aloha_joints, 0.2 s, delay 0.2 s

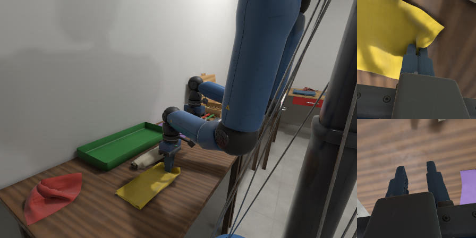R joints -11 -4 110 0 -106 -80, 398 -156 112, -1 0 -100, 100 0 -1, 30. L joints -27 -3 91 -3 -90 30, 378 77 14, 0 7 -100, 5 -100 -7, 4. Torso joints 765. Base. Camera -2 626 456, 50 -80 -32, -84 -54 4
[-0.475, -0.047, 1.584, -0.058, -1.571, 0.527, 0.05, -0.187, -0.073, 1.918, -0.002, -1.856, -1.388, 0.32, 0.765, 0.000, 0.000, 0.000]

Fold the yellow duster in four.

[-0.428, -0.071, 1.658, -0.034, -1.608, 0.471, 0.04, -0.187, -0.073, 1.918, -0.001, -1.856, -1.388, 0.32, 0.765, 0.000, 0.000, 0.000]
